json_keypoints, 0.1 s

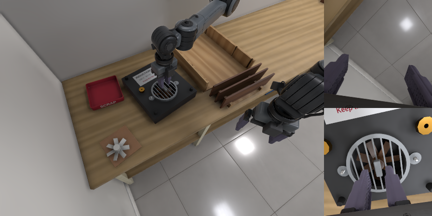R 359 -371 109, 0 0 -100, -89 46 0, 26. L 463 7 162, 0 0 -100, 0 100 0, 94. Base. Camera 764 -181 628, -46 -23 -85, -43 90 -1
{"right": {"points": [358.8, -370.7, 229.5, 379.5, -381.3, 109.5, 338.9, -360.0, 109.4]}, "left": {"points": [463.3, 6.5, 281.8, 463.3, 63.5, 161.8, 463.3, -50.5, 161.8]}, "base": [0.0, 0.0, 0.000]}

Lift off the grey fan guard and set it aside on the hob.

{"right": {"points": [358.5, -369.7, 213.2, 379.2, -380.2, 93.3, 338.5, -359.1, 93.2]}, "left": {"points": [463.3, 6.6, 281.8, 463.2, 63.6, 161.8, 463.2, -50.4, 161.8]}, "base": [0.1, 0.2, 0.000]}
